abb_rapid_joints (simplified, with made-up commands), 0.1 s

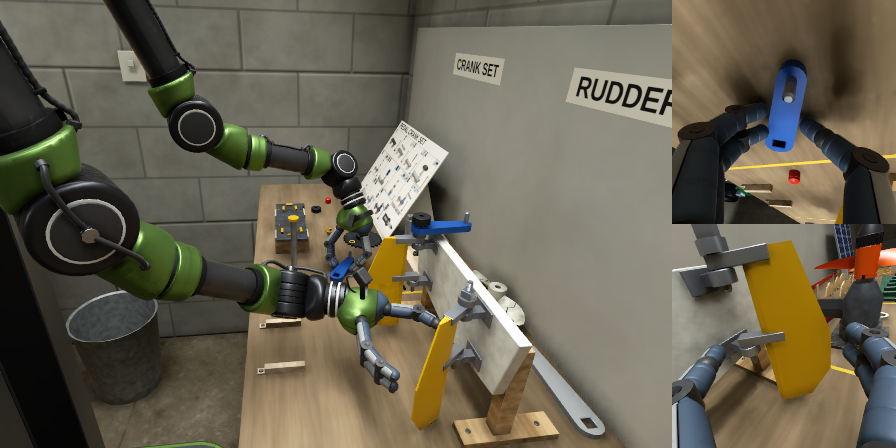R joints -34 9 48 -116 -56 -132, 569 -162 123, 57 -81 -8, -82 -57 -9, 115, tips 0 -66 146, 12 65 146, -12 65 147. L joints 15 15 60 39 -64 129, 527 256 20, -24 -23 -94, 87 -48 -10, 30, tips 0 24 145, 12 -24 147, -12 -22 146. Torso joints 777. Base. Camera 376 -588 539, 13 89 -43, 99 -14 3
T_ROB_R: MoveAbsJ [-33.6,8.8,48.0,-115.6,-56.3,-132.0], v10, fine, tool0;
T_ROB_R: g_MoveTo 114.5;
T_ROB_R: Set_thumb [0.0,-66.3,145.6];
T_ROB_R: Set_index [11.5,65.4,146.5];
T_ROB_R: Set_middle [-11.5,65.2,146.8];
T_ROB_L: MoveAbsJ [15.4,14.8,59.9,39.3,-64.1,128.7], v10, fine, tool0;
T_ROB_L: g_MoveTo 29.6;
T_ROB_L: Set_thumb [0.0,24.0,145.2];
T_ROB_L: Set_index [11.5,-23.8,146.6];
T_ROB_L: Set_middle [-11.5,-21.6,146.1];
Set_torso [777.4];
Set_base [0.0,0.0,0.0];

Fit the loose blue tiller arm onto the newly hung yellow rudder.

T_ROB_R: Set_thumb [0.0,-66.7,144.9];
T_ROB_R: Set_index [11.5,65.5,146.4];
T_ROB_R: Set_middle [-11.5,64.9,146.8];
T_ROB_L: MoveAbsJ [12.9,8.5,69.2,35.6,-58.1,127.9], v400, fine, tool0;
T_ROB_L: g_MoveTo 43.7;
T_ROB_L: Set_thumb [0.0,32.0,145.2];
T_ROB_L: Set_index [11.5,-29.4,146.6];
T_ROB_L: Set_middle [-11.5,-28.8,145.9];
Set_base [0.1,0.0,0.0];
